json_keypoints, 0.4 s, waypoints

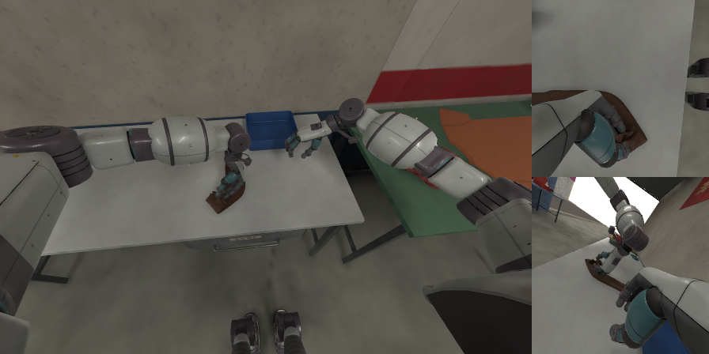R 667 -198 921, 2 25 -97, 10 96 25, 37, tips 22 29 153, 30 86 155, 6 87 154. L 544 135 844, -51 67 -53, -32 43 85, 22, tips 21 -37 153, 30 -80 155, 6 -78 154. Base. Head -6 54. Camera 156 -7 1486, 58 -6 -81, -10 -100 0
{"right": {"points": [664.5, -228.1, 1037.0, 663.9, -224.9, 913.7, 669.7, -170.3, 928.2], "thumb": [21.8, 29.3, 153.0], "index": [29.9, 86.2, 154.8], "middle": [5.8, 86.8, 154.2]}, "left": {"points": [605.3, 54.5, 908.5, 537.0, 144.1, 862.2, 550.7, 126.1, 826.5], "thumb": [21.0, -36.5, 153.1], "index": [29.8, -80.1, 154.7], "middle": [6.1, -78.3, 153.7]}, "base": [0.0, 0.0, 0.000], "head": [-0.100, 0.951]}

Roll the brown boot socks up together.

{"right": {"points": [663.7, -228.5, 1036.9, 663.8, -226.2, 913.5, 669.5, -170.6, 928.1], "thumb": [21.8, 29.4, 153.0], "index": [29.9, 86.6, 154.8]}, "left": {"points": [609.0, 49.8, 910.1, 540.4, 140.2, 865.2, 554.5, 121.3, 827.6], "thumb": [21.0, -36.9, 153.3], "index": [29.8, -79.8, 154.8], "middle": [6.1, -82.1, 155.0]}, "base": [0.0, -0.1, 0.000], "head": [-0.097, 0.949]}
